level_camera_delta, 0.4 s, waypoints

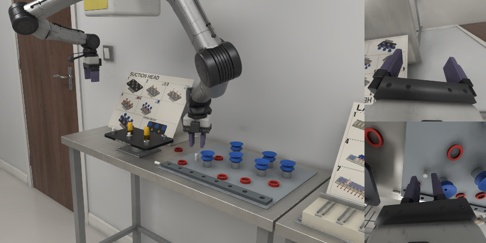R 60 420 1256, 2 100 8, 97 0 -26, 28. L -437 257 1745, 0 100 0, -50 0 86, 94. Base. Camera 489, 0 26 97, 100 -1 0

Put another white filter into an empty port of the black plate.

R497502497492556504500 L500500500 B500500500
